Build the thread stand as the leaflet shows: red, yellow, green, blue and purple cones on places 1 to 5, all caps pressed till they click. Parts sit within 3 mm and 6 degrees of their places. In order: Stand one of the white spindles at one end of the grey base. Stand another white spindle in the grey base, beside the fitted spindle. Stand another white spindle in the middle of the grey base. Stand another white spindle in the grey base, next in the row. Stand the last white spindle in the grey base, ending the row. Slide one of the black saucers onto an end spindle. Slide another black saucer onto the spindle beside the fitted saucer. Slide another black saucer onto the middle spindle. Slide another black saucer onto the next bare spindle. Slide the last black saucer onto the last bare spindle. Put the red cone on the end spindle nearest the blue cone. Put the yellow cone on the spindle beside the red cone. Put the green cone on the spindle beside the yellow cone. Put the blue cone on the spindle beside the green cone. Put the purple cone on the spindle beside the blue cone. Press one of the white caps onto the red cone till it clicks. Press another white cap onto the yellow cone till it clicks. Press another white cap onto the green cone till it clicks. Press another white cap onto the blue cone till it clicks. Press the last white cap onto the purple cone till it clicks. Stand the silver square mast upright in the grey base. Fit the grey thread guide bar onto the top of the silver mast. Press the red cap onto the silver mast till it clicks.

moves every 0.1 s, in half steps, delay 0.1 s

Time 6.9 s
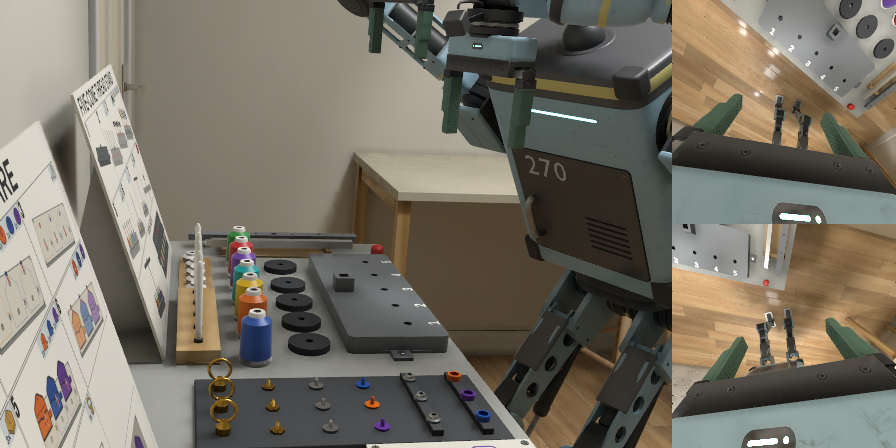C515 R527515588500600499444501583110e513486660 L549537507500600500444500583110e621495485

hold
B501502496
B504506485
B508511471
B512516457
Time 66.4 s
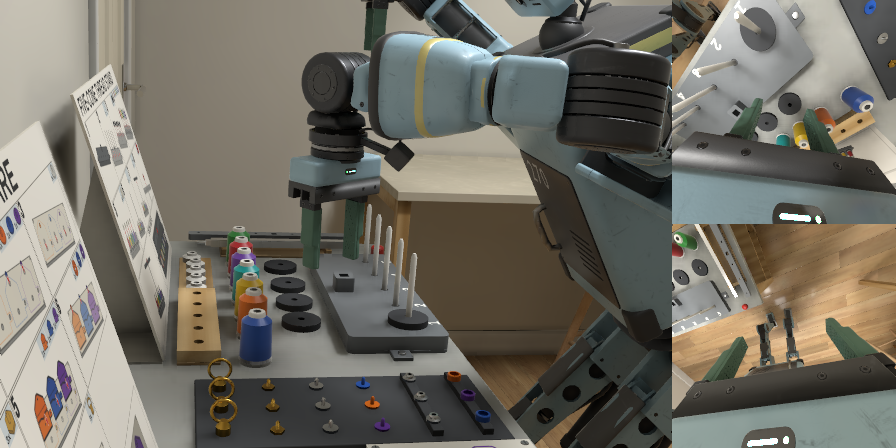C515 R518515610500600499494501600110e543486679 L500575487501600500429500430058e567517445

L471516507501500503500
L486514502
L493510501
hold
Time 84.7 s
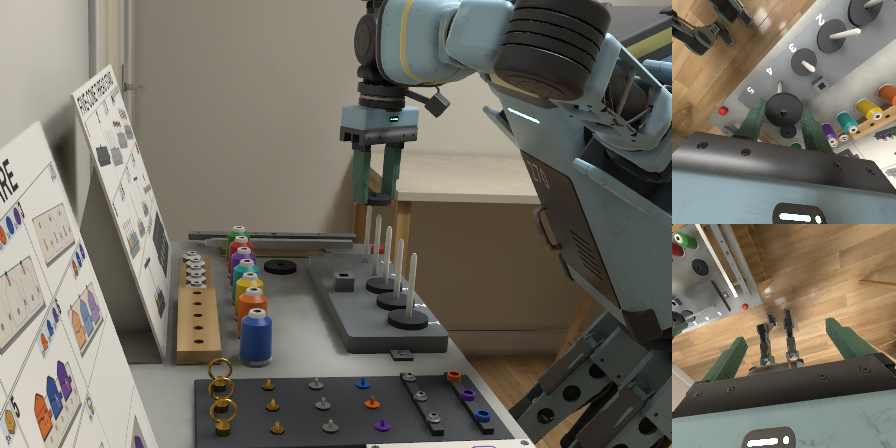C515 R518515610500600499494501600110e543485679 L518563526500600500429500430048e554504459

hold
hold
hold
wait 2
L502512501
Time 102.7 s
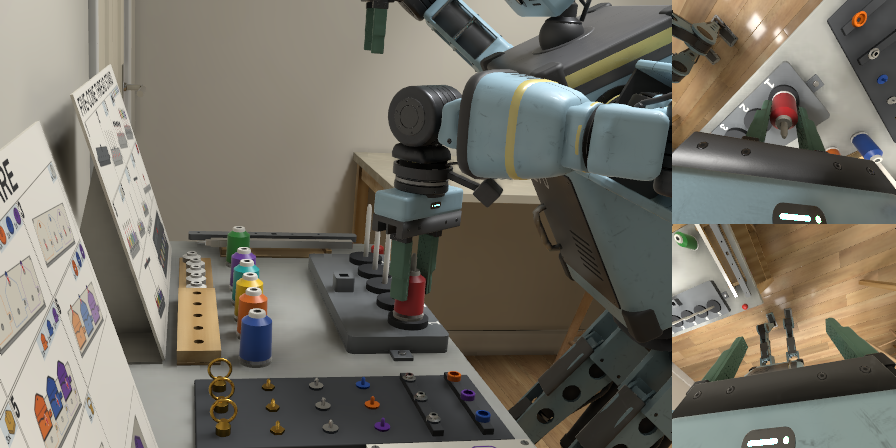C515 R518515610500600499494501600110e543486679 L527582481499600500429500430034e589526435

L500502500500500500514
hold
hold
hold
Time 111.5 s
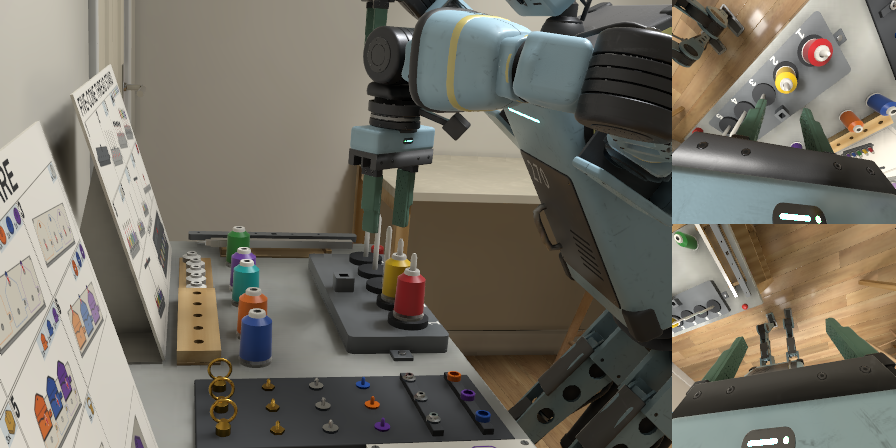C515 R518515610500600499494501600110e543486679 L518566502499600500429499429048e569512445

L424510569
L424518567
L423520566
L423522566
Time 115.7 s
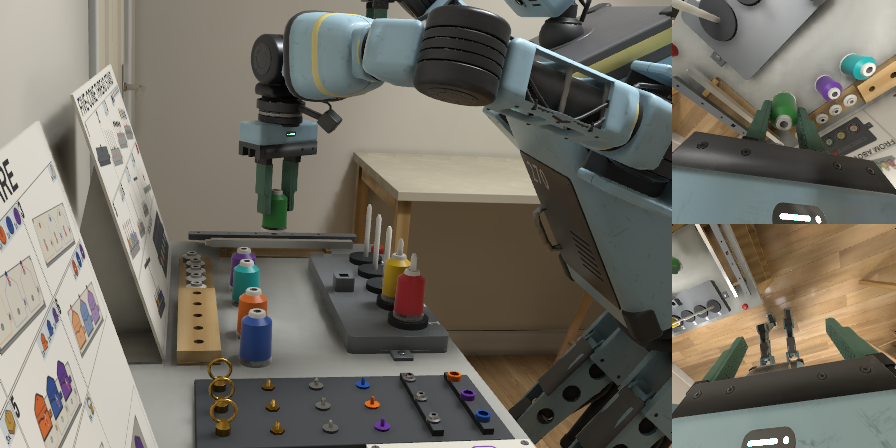C515 R518515610500600499494501600110e543486679 L484571535499600500429499429034e537509479

L584464448
L584462448
L582464447e566486435
L579468450e565490441
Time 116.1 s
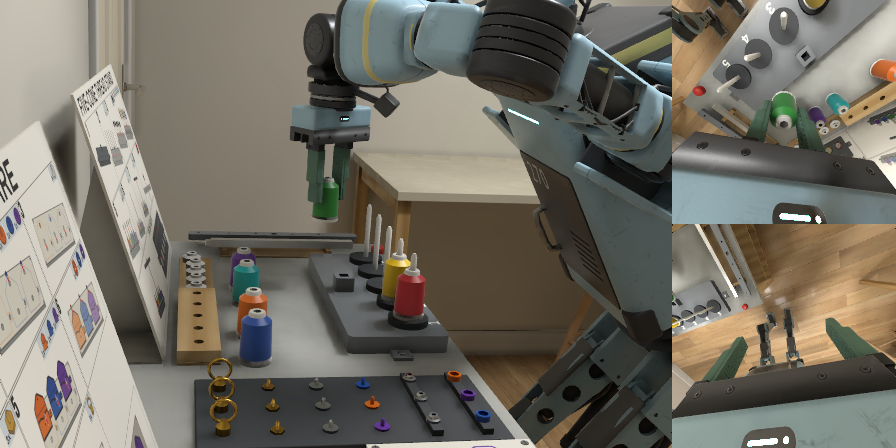C515 R518515610500600499494501600110e543486679 L502563524499600500429499429034e550506463

L576474452e561502446
L561484461e552504457
L541498472
L524506484
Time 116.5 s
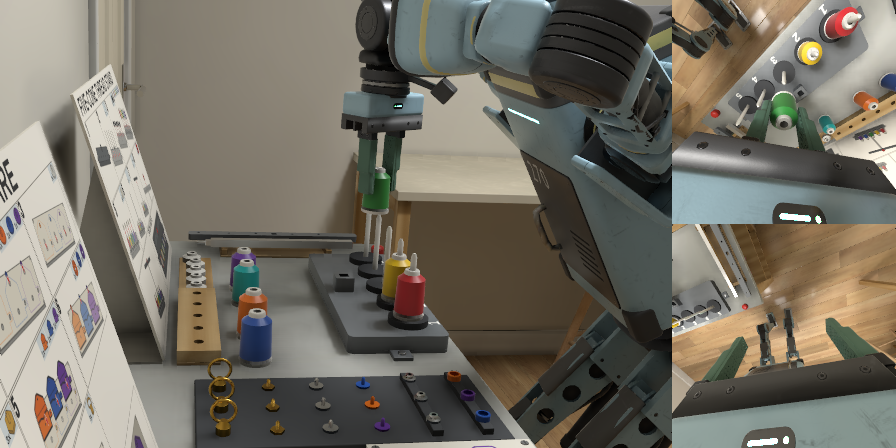C515 R518515610500600499494501600110e543486679 L518557514499600500429500429034e563505451

L514510493
L506508496
hold
L501500498
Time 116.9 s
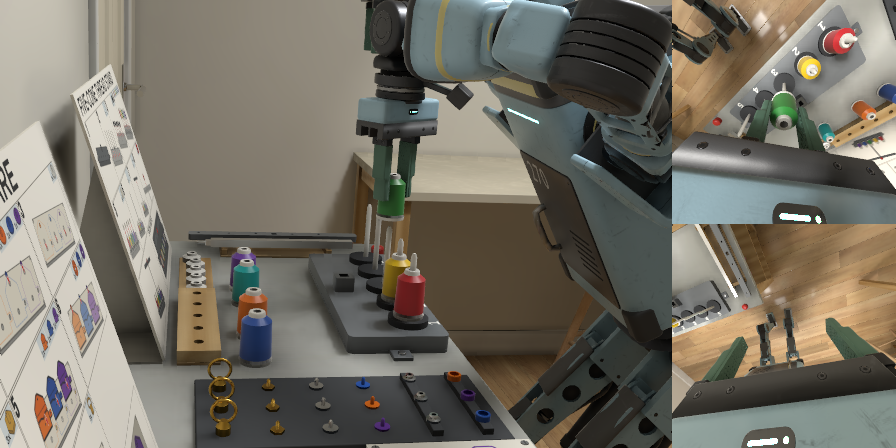C515 R518515610500600499494501600110e543486679 L522559512500600500429500429034e566507449

hold
hold
hold
L500510500
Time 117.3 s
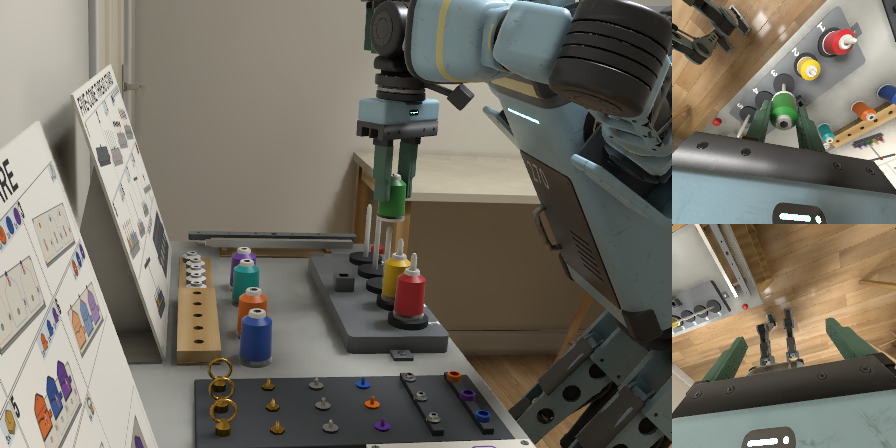C515 R518515610500600499494501600110e543486679 L522559511500600500429500429034e566507449

L500522500501500503500
L500526500
L500528500
L500538500
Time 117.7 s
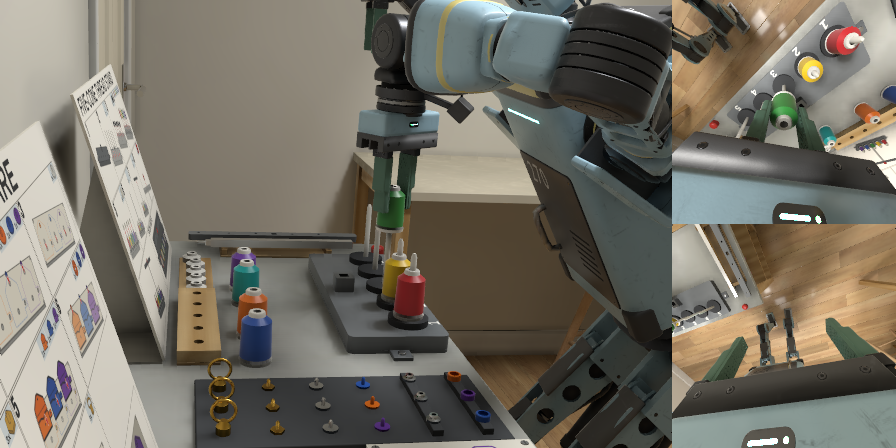C515 R518515610500600499494501600110e543486679 L522563512499600500429499429034e566508448

L500552500
L500558500
L500558500e494516499
L500546500
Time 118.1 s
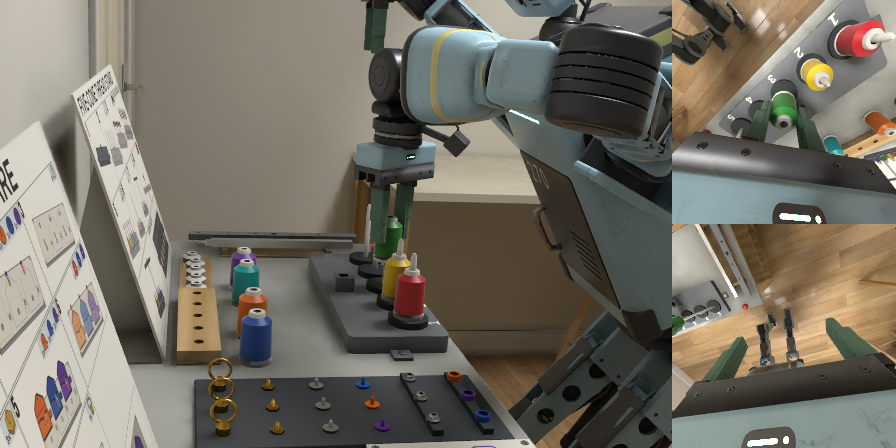C515 R518515610500600499494501600110e543486679 L522575511499600500429500429034e565513447

L500530500
L500520500
L500512500
L500506500
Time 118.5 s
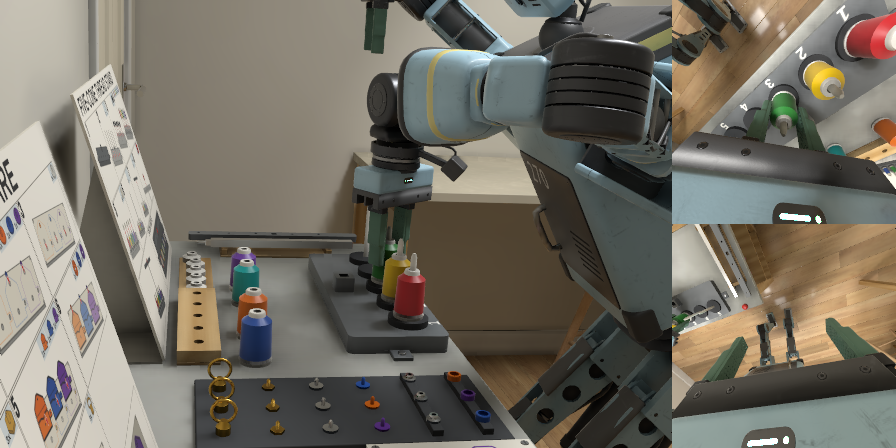C515 R518515610500600499494501600110e543486679 L522581511499600500429499429034e564515447

hold
hold
L500500500500500500514
hold
hold
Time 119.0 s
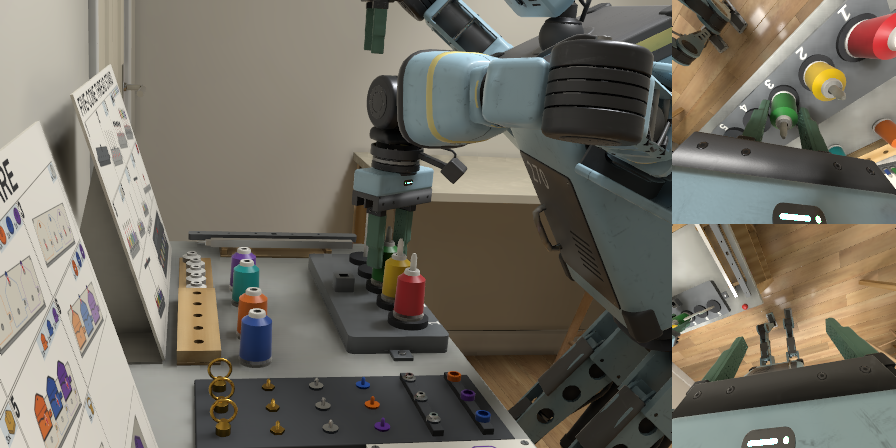C515 R518515610500600499494501600110e543486679 L522582511499600500429499429047e564515447

hold
L500486500
L500462500
L496436494
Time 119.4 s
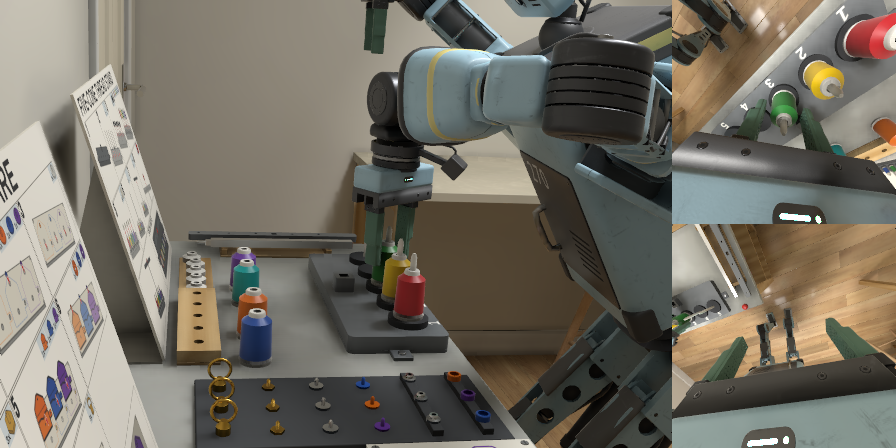C515 R518515610500600499494501600110e543486679 L522579512499600500429499429048e564515447

L486416483e516472498
L470430463e520478494
L451466437e517498490
L437500420e512514488
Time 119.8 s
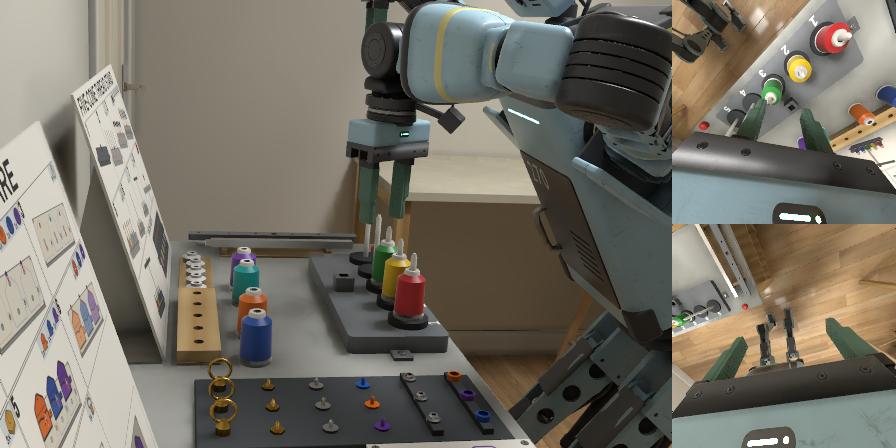C515 R518515610500600499494501600110e543486679 L517565506499600500429499429048e567510447

L433518414e503518493
L435524415e497518497
L437524415e494516499
L436522417e488514503
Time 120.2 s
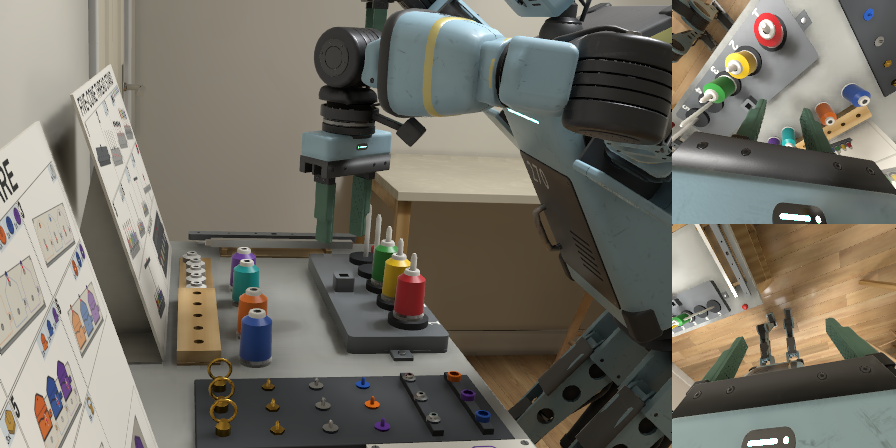C515 R518515610500600499494501600110e543486679 L503568487500600501429500429048e568514445

L434524416e482514507
L435524419e475510513
L440524423e471510516
L451518437498500499500e470508518
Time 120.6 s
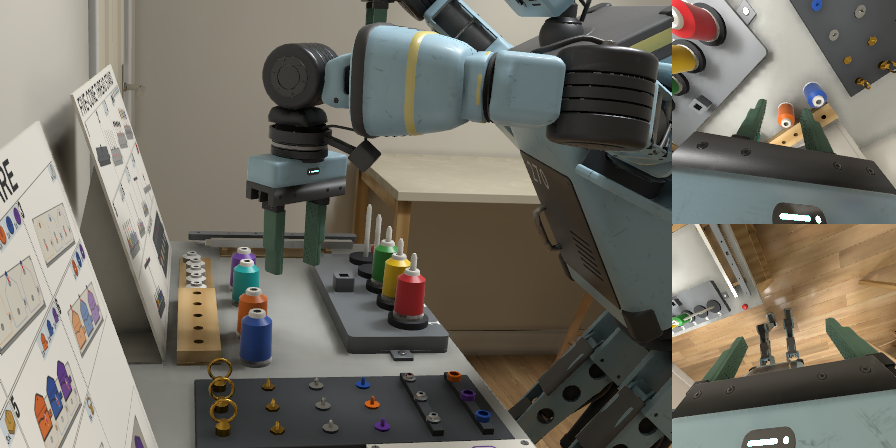C515 R518515610500600499494501600110e543486679 L490573468500600501429500429048e565517446

L467512457
L479508473
L486506483
L491502492
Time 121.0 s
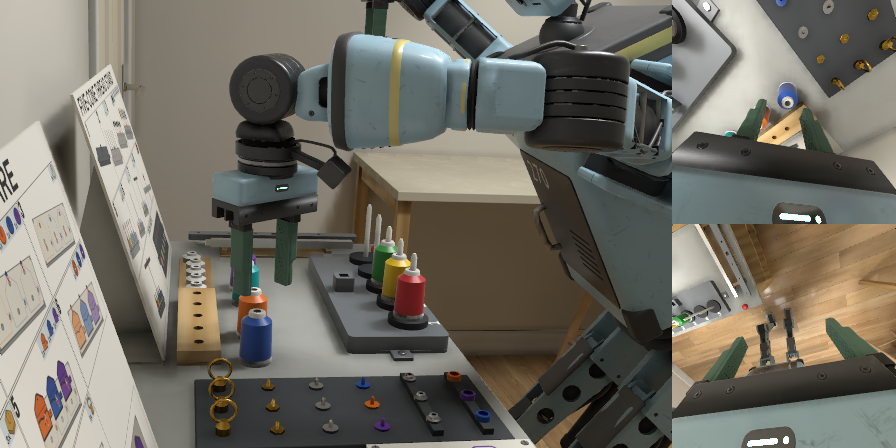C515 R518515610500600499494501600110e543485679 L483575459500600500429500429048e560518449

L496502498
hold
hold
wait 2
L500520500
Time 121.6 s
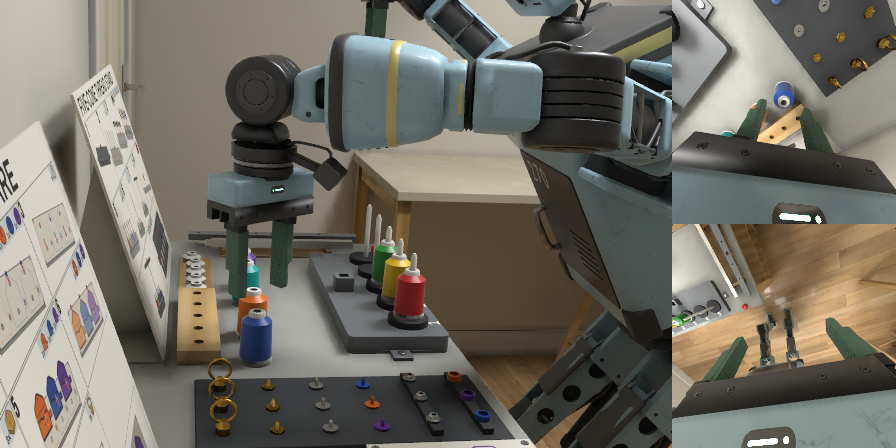C515 R518515610500600499494501600110e543485680 L482575459500600500429500429048e559518450

L500538500
L500550500
L500550500
L500538500500502500500
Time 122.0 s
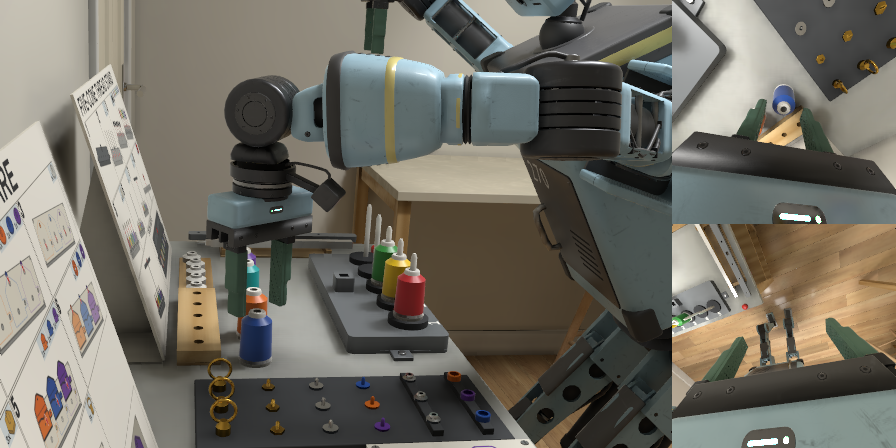C515 R518515610500600499494501600110e543485680 L482582459500600500429500429048e559521450

L500524500
L499516502
L500512500
L500506500
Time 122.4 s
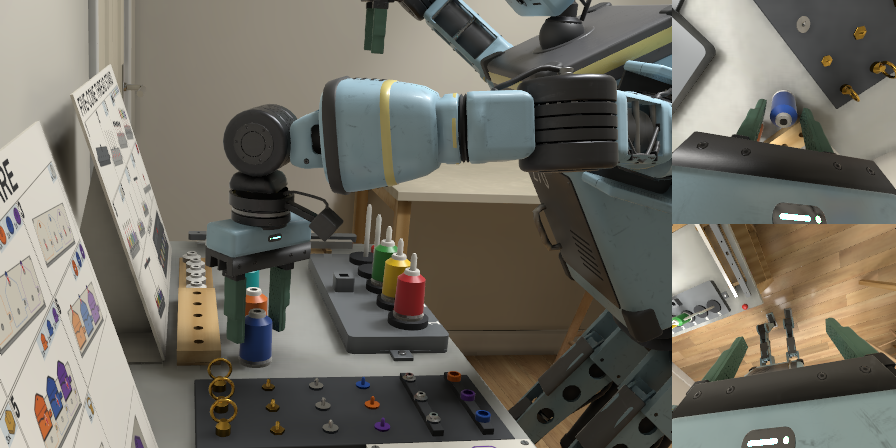C515 R518515610500600499494501600110e543485680 L482589459500600500429500430048e558524450

hold
L500500500500500500475
hold
hold
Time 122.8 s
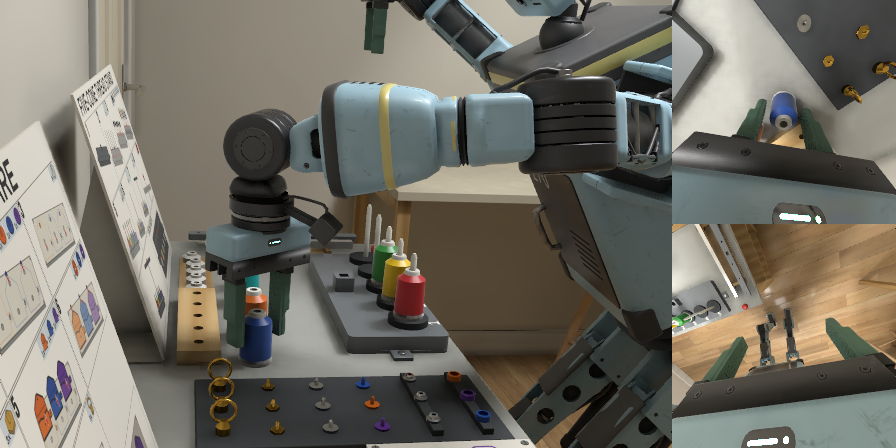C515 R518515610500600499494501600110e543485680 L482589459500600500429500430046e558524450

hold
L500496500
L500474500
L501444503
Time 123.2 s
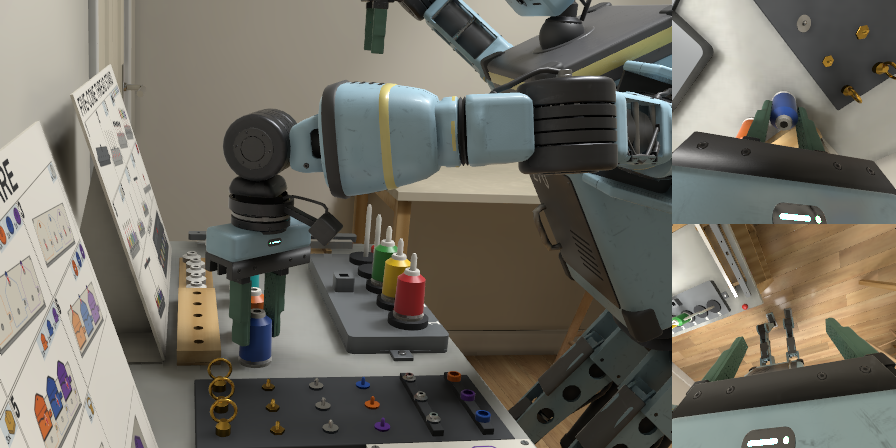C515 R518515610500600499494501600110e543485679 L482589459500600500429500430033e558524450

L505418509e508464501
L511406520e510456502
L527426547
L543454576
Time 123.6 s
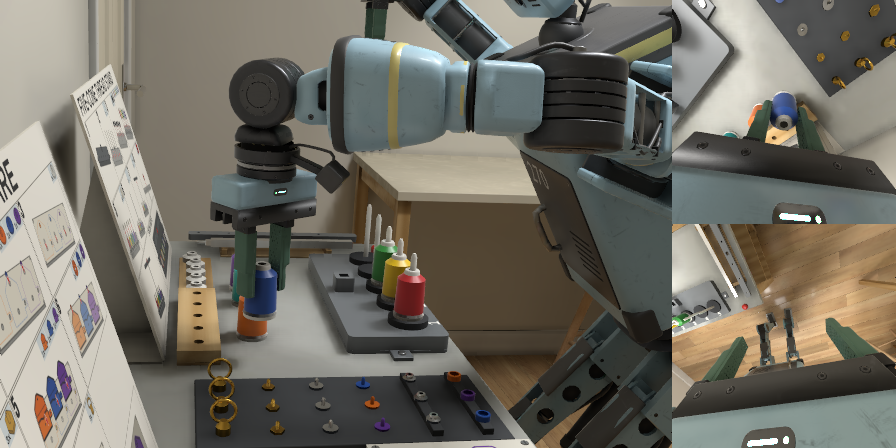C515 R518515610500600499494501600110e543486679 L484573461500600500429500430033e560517450

L552474591
L553478593
L554480596
L554480596e502480505
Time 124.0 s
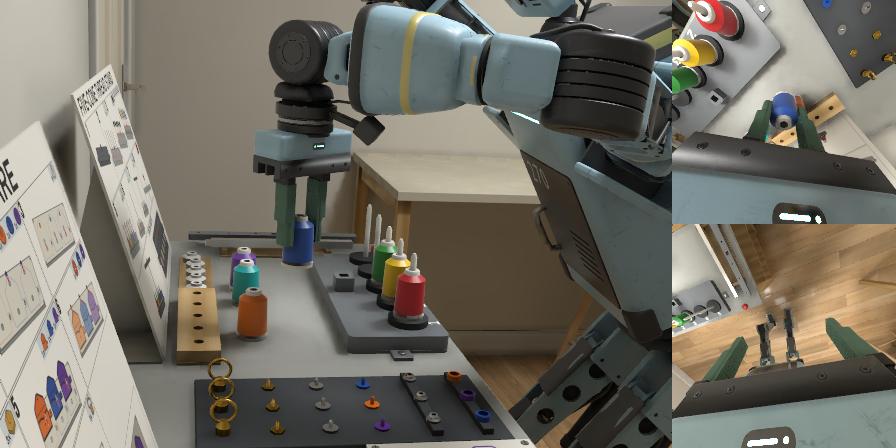C515 R518515610500600499494501600110e543486679 L494565479500600499429499430033e564514448

L554480596e498474510
L554480596
L552480595
L552482595
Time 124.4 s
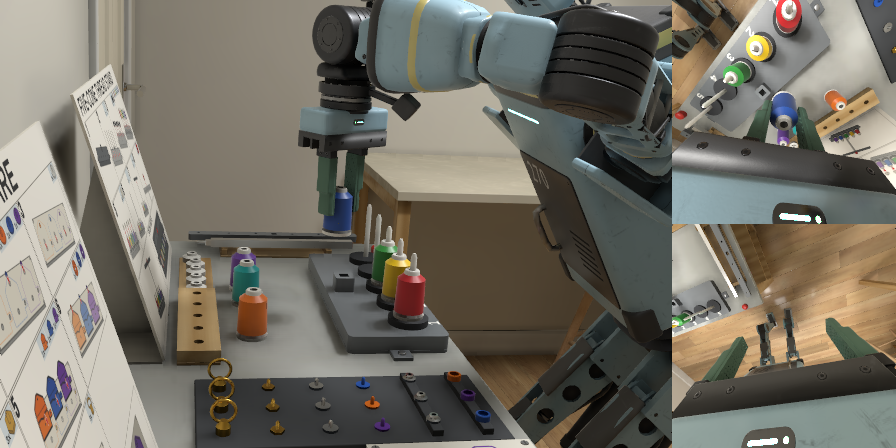C515 R518515610500600499494501600110e543486679 L505561500499600500429499430033e563509450

L551484592
L546486584e477470532
L534494561e484474526
L522502540
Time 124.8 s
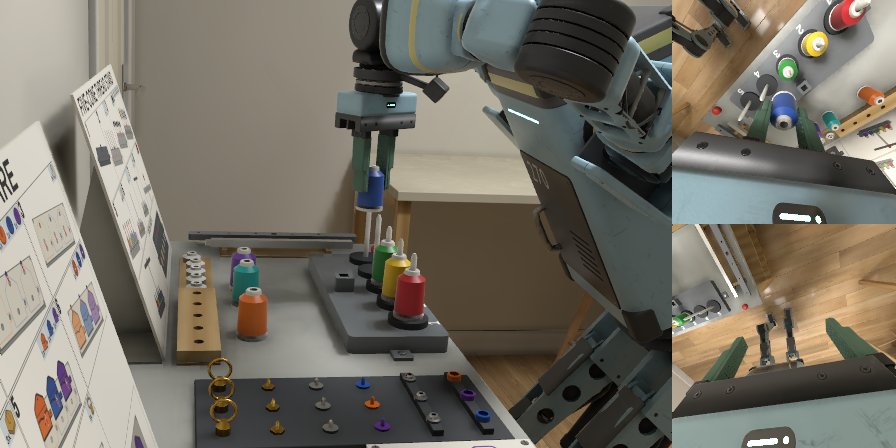C515 R518515610500600499494501600110e543486679 L516557520500600500429499430033e558503456

L513508521
L506510511
hold
L501502503
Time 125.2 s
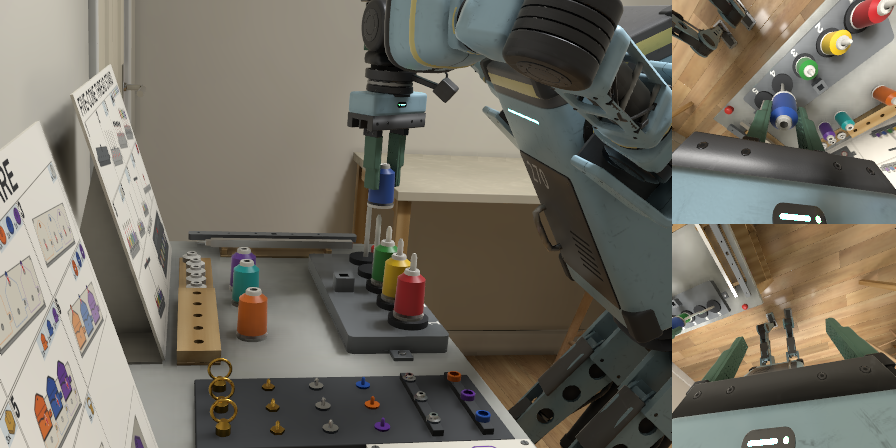C515 R518515610500600499494501600110e543486679 L520558526500600500429500430033e556502459

hold
hold
hold
L499512502
L499522502501500503500
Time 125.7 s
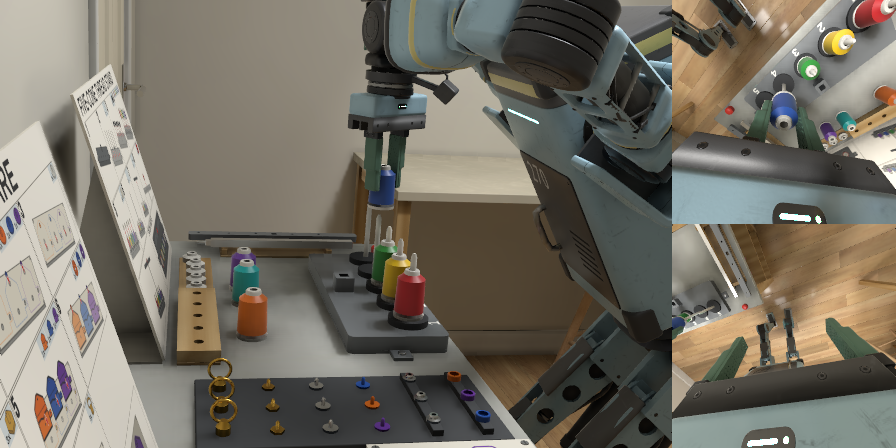C515 R518515610500600499494501600110e543486679 L520559527500600500429500430033e556502459

L499526502
L500528500
L498538499
L498550499
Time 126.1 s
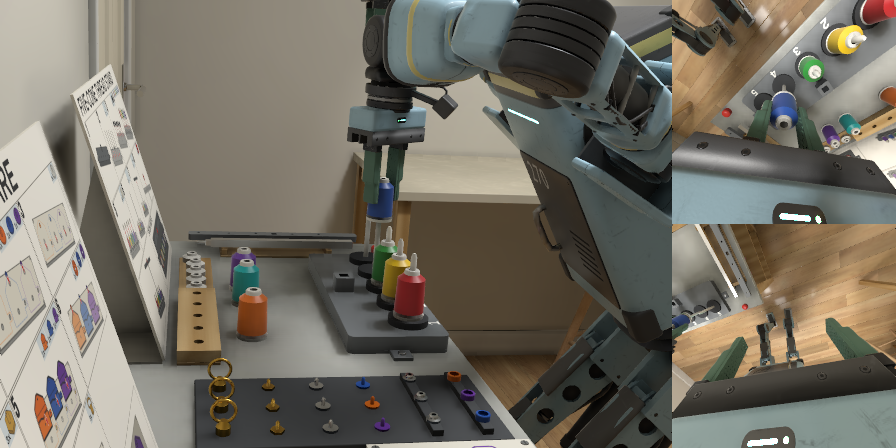C515 R518515610500600499494501600110e543486679 L520564527499600500429500430033e555504458

L500558500
L500560500e488522503
L500548500e492512503
L500532500e495510502
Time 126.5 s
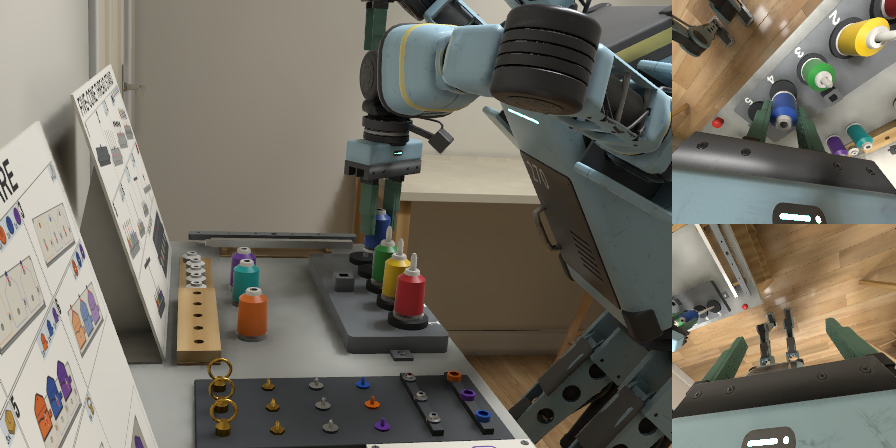C515 R518515610500600499494501600110e543486679 L519576527499600500429500430033e553509458

L500520500
L500512500
L500508500
hold
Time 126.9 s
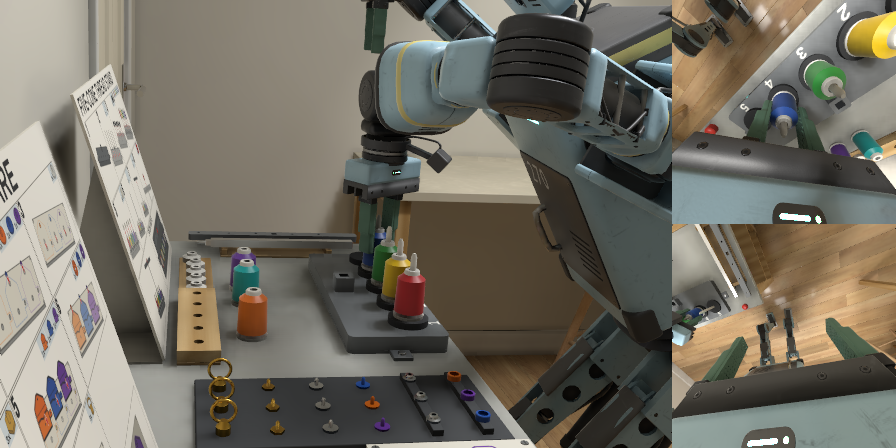C515 R518515610500600499494501600110e543486679 L519582527499600501429500430033e552511458

hold
L500502500500500500515
hold
hold
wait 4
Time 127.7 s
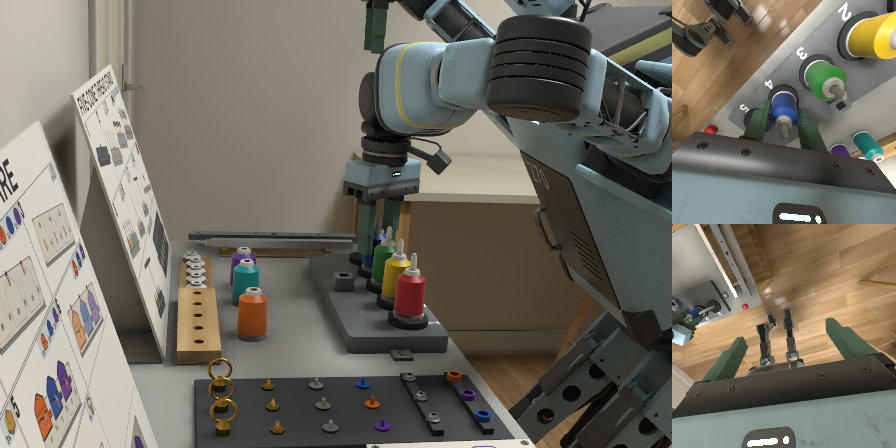C515 R518515610500600499494501600110e543486679 L519582527499600501429500430045e552511458

hold
L500494500
L500476500
L497454501
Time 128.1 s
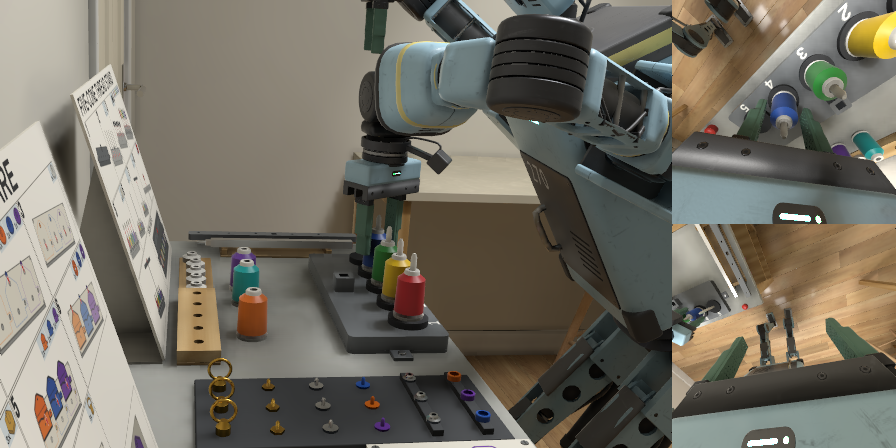C515 R518515610500600499494501600110e543486679 L519581527499600501429500430047e552511458

L487430499
L474420495
L446444489e495478515
L419480486e481490524
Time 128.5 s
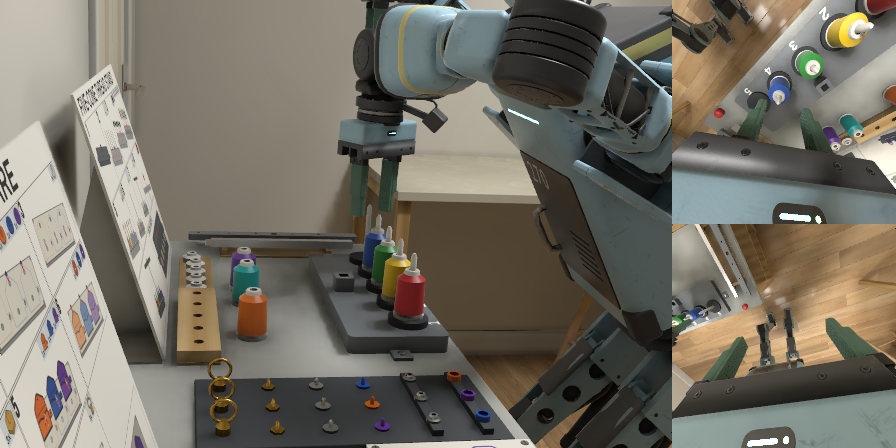C515 R518515610500600499494501600110e543486679 L515566526499600501429499430047e554506459

L407508483
L405526482
L405532482498498499500
L407530483
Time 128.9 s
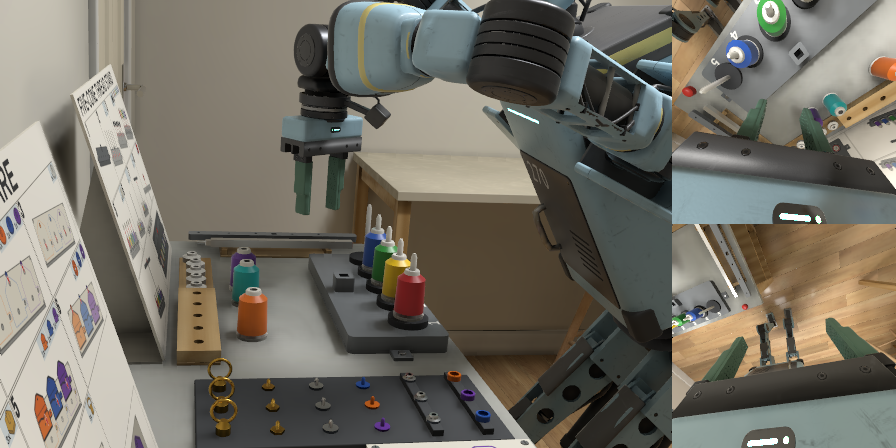C515 R518515610500600499494501600110e543486679 L495568522500600501429500430047e548507464

L413528484
L425526487
L446520489
L466514494
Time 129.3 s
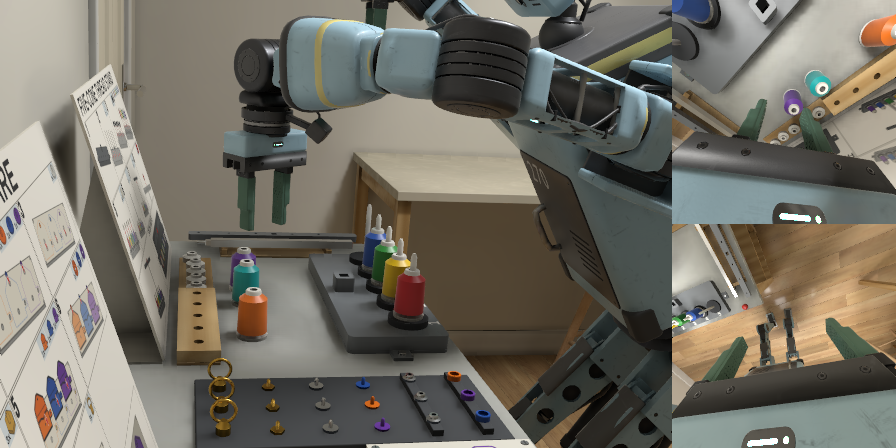C515 R518515610500600499494501600110e543486679 L477574519500600500429500429047e540513472

L477508497
L486506498
hold
L498500499
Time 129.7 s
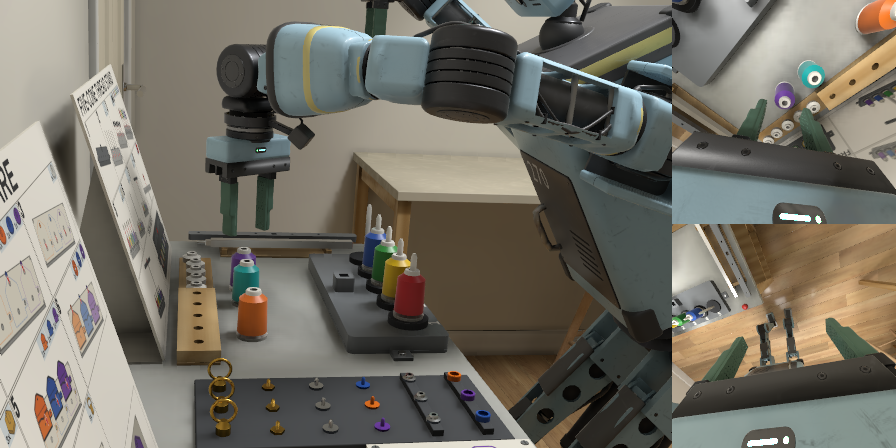C515 R518515610500600499494501600110e543486679 L473575518500600500429500429047e537515476

hold
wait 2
L498520499e500504500
L498538499e497510501
L498548499501502498500
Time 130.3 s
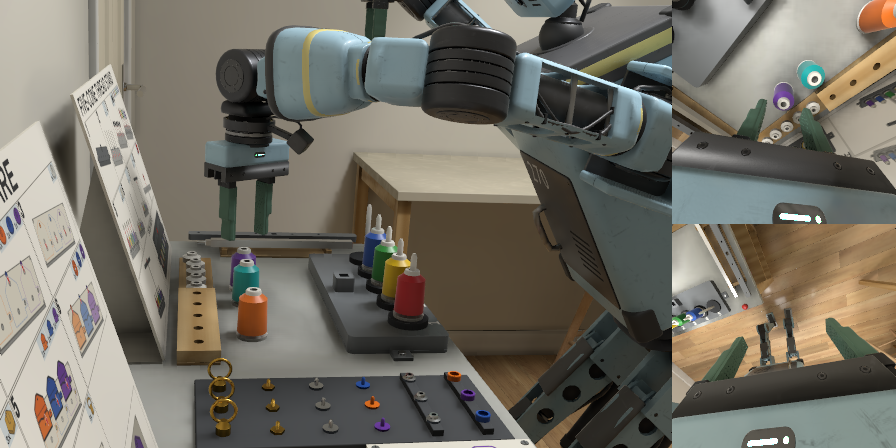C515 R518515610500600499494501600110e543486679 L473578518500600500430500429047e537515476

L500548500
L500542500500500500500
L500526500
L500516500
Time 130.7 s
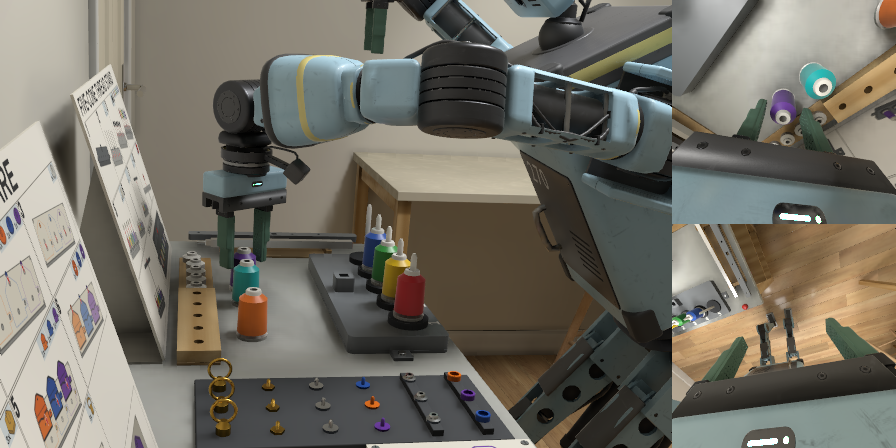C515 R518515610500600499494501600110e543486679 L472587518500600500429500429047e536519476

L500510500
L500506500
hold
hold
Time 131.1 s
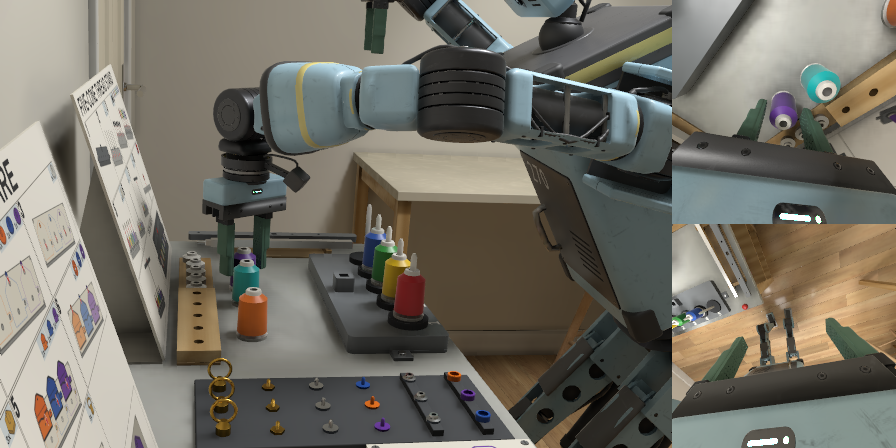C515 R518515610500600499494501600110e543486679 L473589518500600500429500430047e536521476

L500498500500500500475
hold
L500500500
hold
